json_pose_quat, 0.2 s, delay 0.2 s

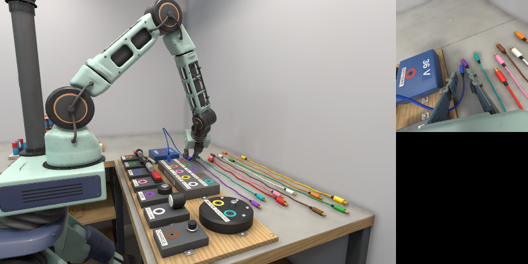R 469 262 12, 8 70 -71, 99 -12 0, 28. Base. Camera 86 -690 309, 40 90 -17, 92 -40 1
{"arm": {"position": [0.469, 0.262, 0.012], "rotation": [0.254, -0.692, -0.612, -0.285], "gripper": 0.028}, "base": [0.000, 0.000, 0.000]}

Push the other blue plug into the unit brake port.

{"arm": {"position": [0.469, 0.273, 0.010], "rotation": [0.254, -0.693, -0.612, -0.286]}}
